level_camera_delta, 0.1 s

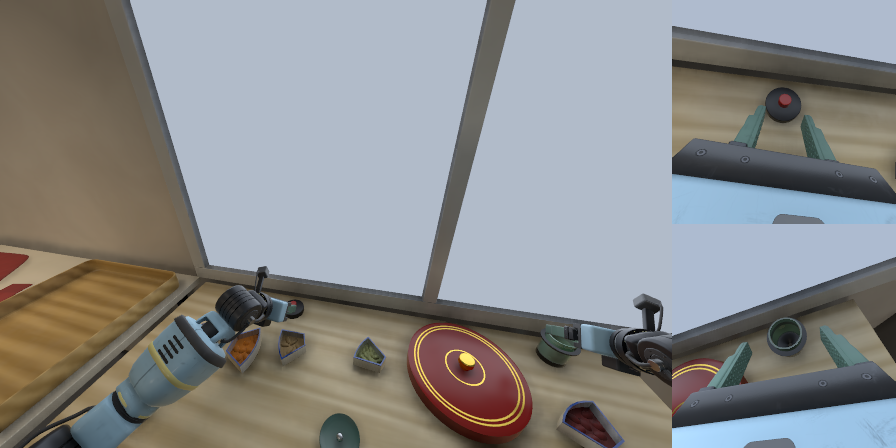R 556 454 347, 24 67 70, 94 1 -33, 96. L -156 512 494, 24 69 69, 94 0 -34, 51. Base. Camera 580, 0 44 90, 100 0 0

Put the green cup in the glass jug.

R501504503500500501500 L502503504499500500500 B500500500
